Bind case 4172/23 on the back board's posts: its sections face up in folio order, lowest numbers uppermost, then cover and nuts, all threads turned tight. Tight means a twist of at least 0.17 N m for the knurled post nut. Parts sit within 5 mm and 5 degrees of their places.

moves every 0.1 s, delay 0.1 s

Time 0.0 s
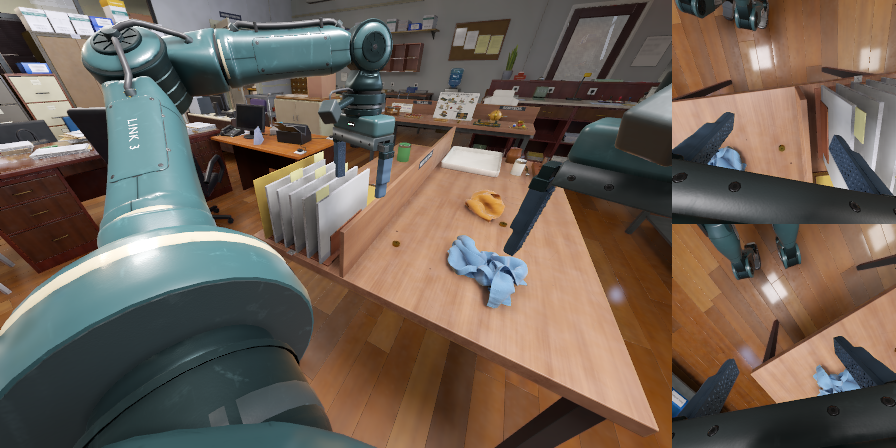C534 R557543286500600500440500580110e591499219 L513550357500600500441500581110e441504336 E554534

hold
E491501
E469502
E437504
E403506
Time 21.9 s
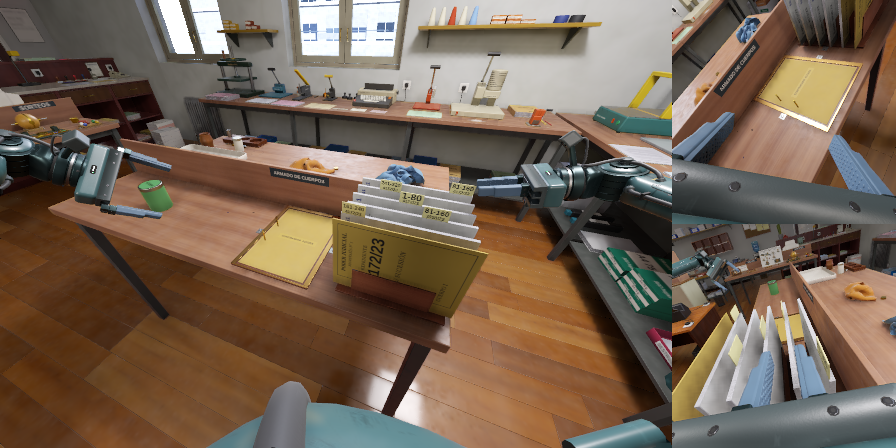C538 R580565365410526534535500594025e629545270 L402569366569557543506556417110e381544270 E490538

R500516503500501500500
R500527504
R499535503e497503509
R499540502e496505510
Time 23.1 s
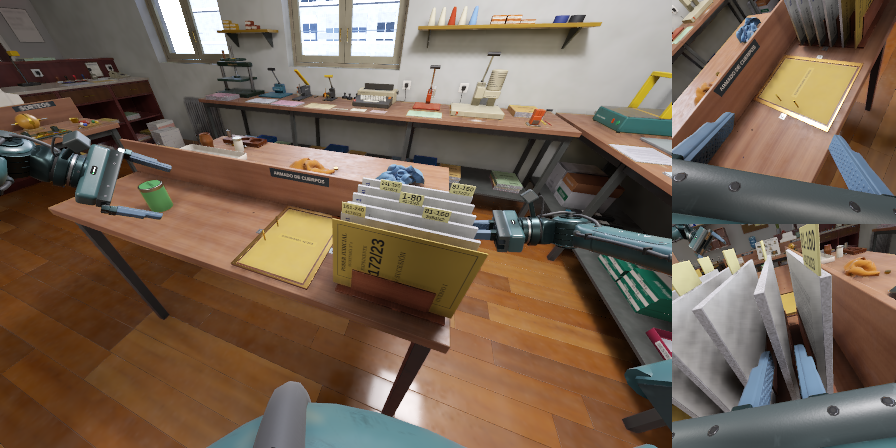C538 R578597366410526535536500593025e625551279 L402570366569557544506556417110e380544270 E490538

R500500500500500500475
hold
hold
hold
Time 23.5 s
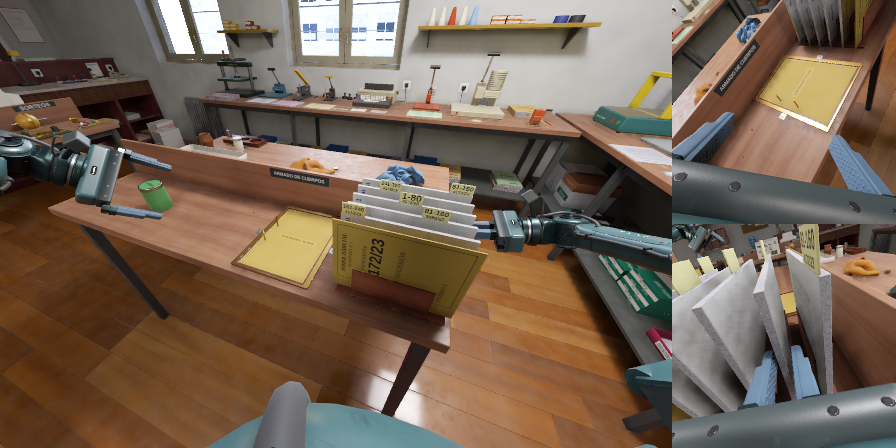C538 R578598366410526535536500593009e625551279 L402570366569557544506556417110e380544270 E490538

hold
hold
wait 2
R500492500
R500482500
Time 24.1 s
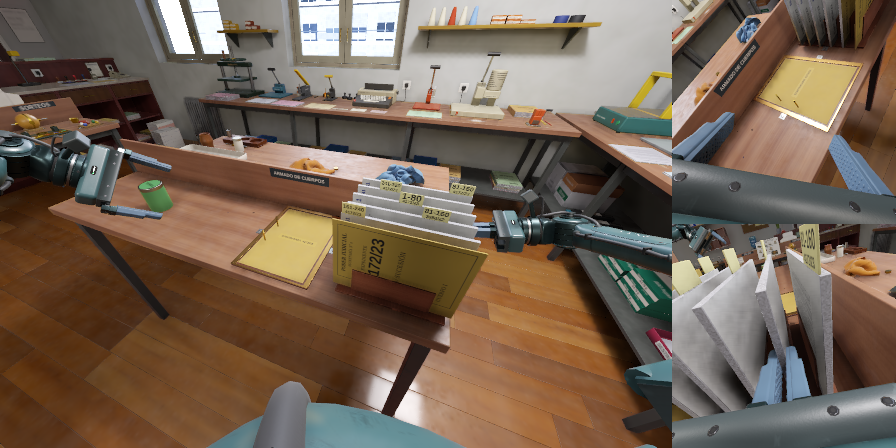C538 R578597366410526534536500593007e625551279 L402570366569557544506556417110e380544270 E490538

R500465500
R499452500
R499443500
R499441500
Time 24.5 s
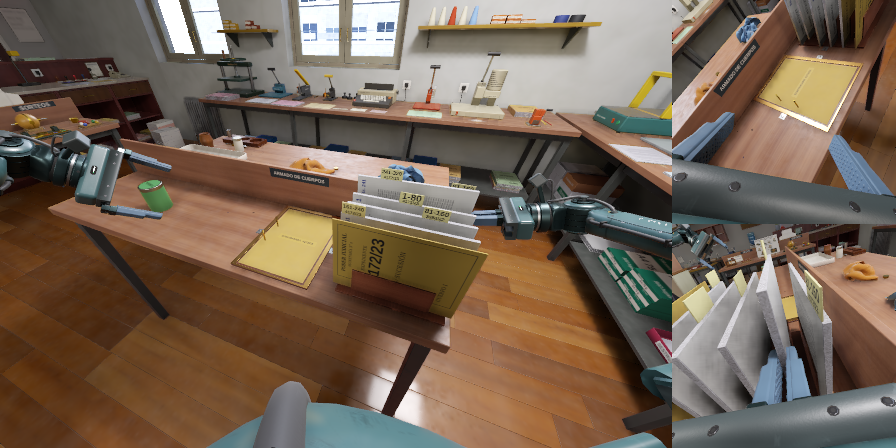C538 R578583366411529535536500593007e627546274 L402570366569557544506556417110e380544270 E490538

R499440500
R499442499
R500442500501500503500
R499442500
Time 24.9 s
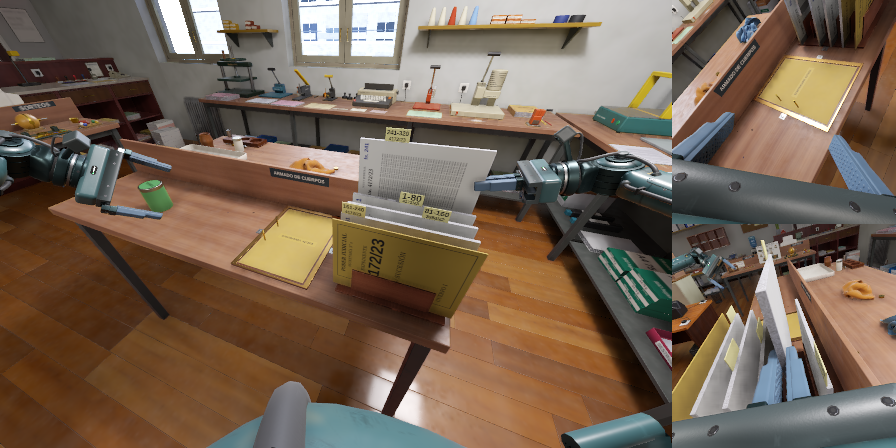C538 R578559366411528534536500593007e628543271 L402570366569557544506556417110e380544269 E490538

R495445500501501504500
R490450501500502504500
R483461502499503506500e499492501 Le499500500
R475469503499505509500
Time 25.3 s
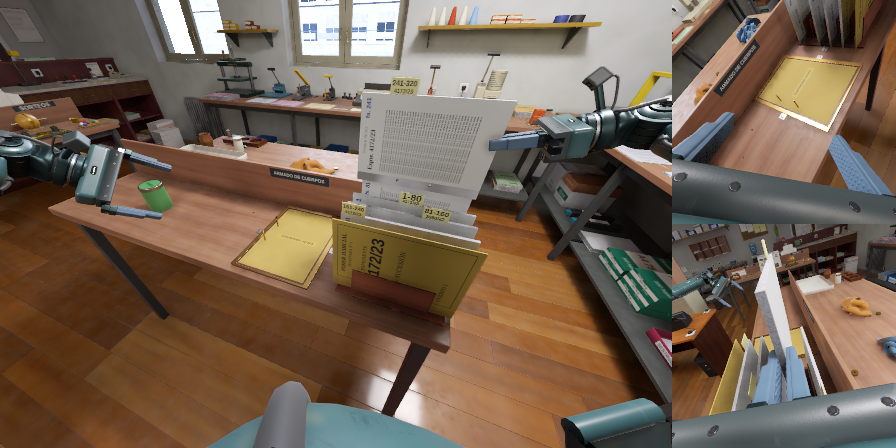C538 R576537367411527536538502593007e628540273 L402570366569557544506556417110e380544270 E490538

R465480503498508511500
R457489503497510513500
R451497504496511514500
R448501505495512515500
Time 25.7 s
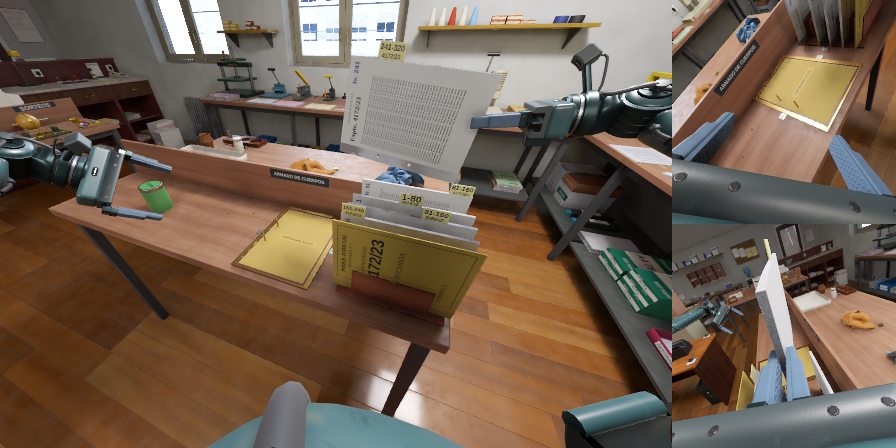C538 R560531368412514546548512587007e628540272 L402570366569557544506556417110e380545270 E490538

R446504505495512515500
R446505505496512515500
R445505505496512515500
R445505505495512515500
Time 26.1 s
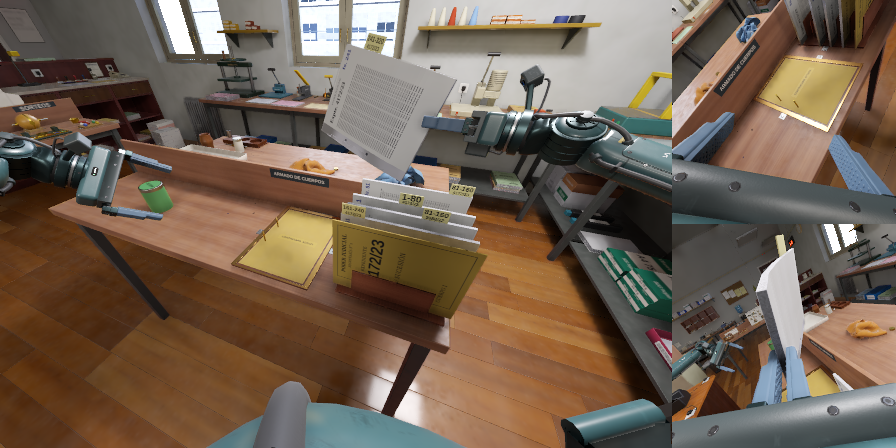C538 R538532370420500560558529576007e626541278 L402570366569557544506556417110e380545270 E490538

R445504505495512515500e478498537
R446504504495512514500e471502542
R446507504495512514500e464507546
R446504504496512514500e457507547
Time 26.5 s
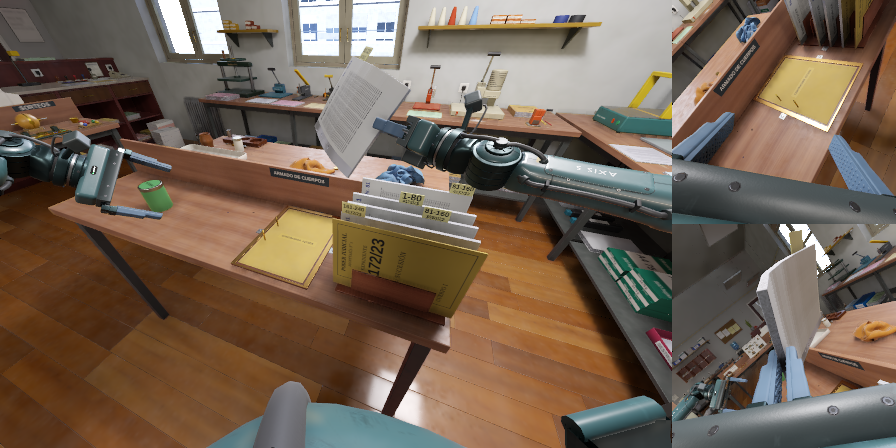C538 R515534372434489574562548562007e614540295 L402569366569557544506556417110e380544270 E490538

R447505504497511514500e449511546
R447505505497512515500e442512543
R448504505496512515500
R448505504496511514500
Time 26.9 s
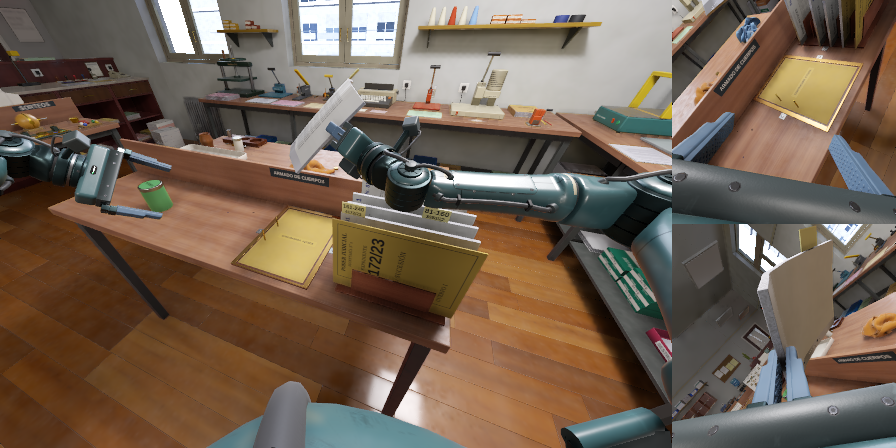C538 R492536374452482586560565547007e589544313 L402569366569557544506556417110e380544269 E490538

R448505503497511514500
R449507503497512515500
R453510501497511515500
R458514500497510515500e434518499
